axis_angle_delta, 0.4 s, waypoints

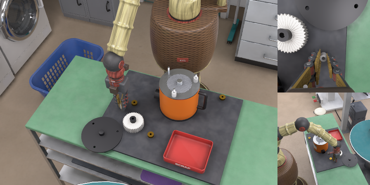R 567 -271 902, 0 1 -100, -29 -96 -1, 16. Base. Camera 1472 -16 2124, -62 -12 -78, -10 99 -7

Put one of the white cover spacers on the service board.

position: 0.0 0.0 -0.8; rotation: -0.97 0.18 0.18 0.4; gripper: 2.6
base: 0.0 0.0 0.0
